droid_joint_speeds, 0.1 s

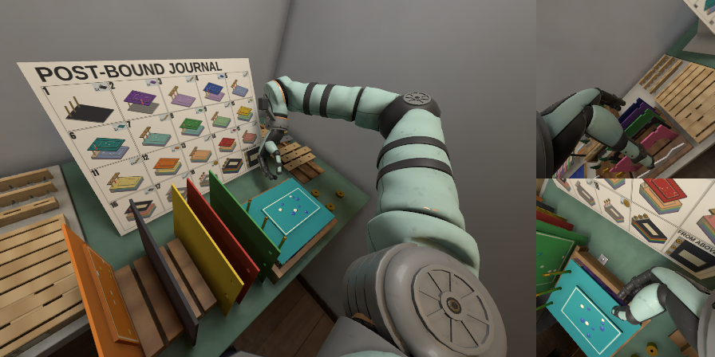R joints 112 91 -106 86 -87 122 156, 424 -374 84, -90 30 -32, 38 19 -90, 13, tips 13 27 104, 18 53 105, 3 53 105. L joints 92 105 -31 134 132 -105 92, 431 270 233, 0 0 -100, -100 0 0, 81, tips 13 10 103, 18 -89 104, 3 -90 105. Torso joints 111. Base. Head -44 32. Camera 223 -63 411, 41 -59 -69, -66 -72 22

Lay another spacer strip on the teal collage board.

[0.11, 0.34, 0.16, 0.25, -0.12, -0.40, 0.19, 0.78, -0.010, -0.036, -0.001, 0.000, 0.022, 0.000, 0.000, 0.036, 0.007, 0.01, 0.01, 0.01, 0.01, 0.01, 0.00, 0.01, 0.00, 0.000, 0.000, 0.000, 0.000, 0.000, 0.000, 0.000, 0.000, 0.000, 0.000, 0.000, 0.000, 0.00, 0.00, 0.00]
